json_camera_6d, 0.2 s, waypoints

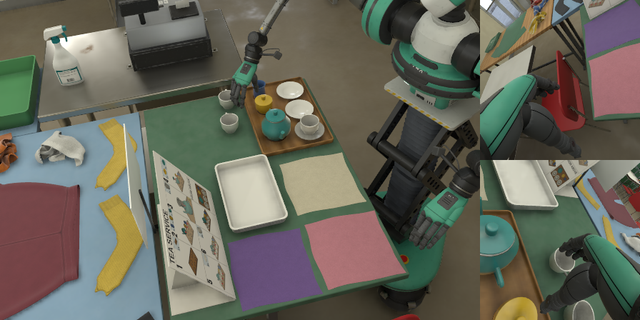R 34 -244 1799, 9 68 73, -59 62 -51, 92, tips 15 -7 125, 21 100 126, 4 100 125, -12 100 122, -27 99 105. L 504 181 1240, 8 68 73, 81 -46 35, 96, tips 15 12 123, 21 -106 124, 4 -106 125, -13 -107 122, -28 -104 102. Base. Camera 1282, -7 -68 -73
{"right": {"position": [0.034, -0.244, 1.799], "rotation": [0.799, 0.383, -0.462, -0.593, 0.624, -0.508], "gripper": 0.092, "thumb": [0.015, -0.007, 0.125], "index": [0.021, 0.100, 0.126], "middle": [0.004, 0.100, 0.125], "ring": [-0.012, 0.100, 0.122], "little": [-0.027, 0.099, 0.105]}, "left": {"position": [0.504, 0.181, 1.240], "rotation": [-0.578, -0.564, 0.590, 0.813, -0.464, 0.352], "gripper": 0.096, "thumb": [0.015, 0.012, 0.123], "index": [0.021, -0.106, 0.124], "middle": [0.004, -0.106, 0.125], "ring": [-0.013, -0.107, 0.122], "little": [-0.028, -0.104, 0.102]}, "base": [0.000, 0.000, 0.000]}

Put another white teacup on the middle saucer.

{"right": {"position": [-0.004, -0.222, 1.794], "rotation": [0.800, 0.389, -0.457, -0.594, 0.622, -0.511], "gripper": 0.092, "thumb": [0.015, -0.007, 0.125], "index": [0.021, 0.100, 0.126], "middle": [0.004, 0.100, 0.125], "ring": [-0.012, 0.100, 0.122], "little": [-0.028, 0.101, 0.105]}, "left": {"position": [0.504, 0.181, 1.240], "rotation": [-0.578, -0.564, 0.590, 0.813, -0.465, 0.352], "gripper": 0.096, "thumb": [0.015, 0.012, 0.123], "index": [0.021, -0.106, 0.124], "middle": [0.004, -0.106, 0.125], "ring": [-0.013, -0.107, 0.122], "little": [-0.028, -0.104, 0.102]}, "base": [0.000, 0.000, 0.000]}
